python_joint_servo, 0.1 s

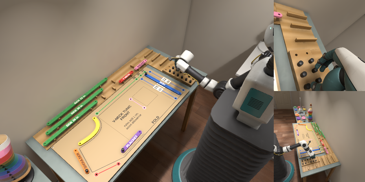R joints 24 -6 83 -35 -80 49, 545 -274 80, 3 -2 -100, 65 -76 3, 31, tips 15 23 125, 23 69 125, 6 70 125, -10 40 66, -21 39 59. Torso joints 405. Base. Camera 19 923 1248, 40 -53 -75, -80 -60 0
arm.servo_j([0.412, -0.100, 1.451, -0.608, -1.398, 0.848])
arm.gripper.move(0.031)
arm.move_thumb(0.015, 0.023, 0.125)
arm.move_index(0.023, 0.069, 0.125)
arm.move_middle(0.006, 0.070, 0.125)
arm.move_ring(-0.010, 0.040, 0.066)
arm.move_little(-0.021, 0.039, 0.059)
torso.move(0.405)
base.move(0.000, 0.000, 0.000)

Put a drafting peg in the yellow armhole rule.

arm.servo_j([0.413, -0.102, 1.449, -0.612, -1.398, 0.849])
arm.move_middle(0.006, 0.069, 0.125)
arm.move_ring(-0.010, 0.040, 0.065)
arm.move_little(-0.021, 0.039, 0.060)
base.move(-0.007, -0.013, -0.029)
